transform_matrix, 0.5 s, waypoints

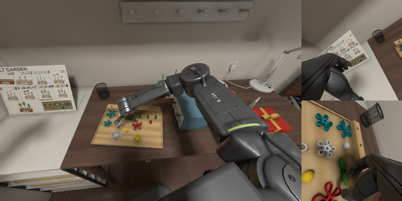R 523 -62 51, -11 -32 -94, 96 21 -18, 32, tips 12 17 105, 20 61 106, 5 61 106, -9 33 55, -18 33 50. L 459 337 352, 0 0 -100, -100 0 0, 81, tips 13 10 103, 18 -89 104, 3 -90 105, -11 -90 102, -24 -88 86. Base. Head -21 46. Camera 129 -27 590, 65 -25 -72, -35 -93 0
right matrix: -0.252 0.961 -0.114 0.523 0.926 0.206 -0.316 -0.062 -0.280 -0.185 -0.942 0.051; gripper: 0.032; thumb: 0.012 0.017 0.105; index: 0.020 0.061 0.106; middle: 0.005 0.061 0.106; ring: -0.009 0.033 0.055; little: -0.018 0.033 0.050
left matrix: 0.000 -1.000 -0.002 0.459 -1.000 0.000 -0.002 0.337 0.002 0.002 -1.000 0.352; gripper: 0.081; thumb: 0.013 0.010 0.103; index: 0.018 -0.089 0.104; middle: 0.003 -0.090 0.105; ring: -0.011 -0.090 0.102; little: -0.024 -0.088 0.086
base: 0.000 0.000 0.000
head: -0.363 0.800

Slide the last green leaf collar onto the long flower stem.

right matrix: 0.323 0.946 0.004 0.545 0.946 -0.323 0.000 -0.050 0.002 0.004 -1.000 0.056; gripper: 0.027; thumb: 0.013 0.019 0.105; index: 0.020 0.059 0.106; middle: 0.005 0.059 0.105; ring: -0.009 0.034 0.055; little: -0.018 0.033 0.051
left matrix: 0.001 -1.000 -0.001 0.459 -1.000 -0.001 -0.001 0.337 0.001 0.001 -1.000 0.353
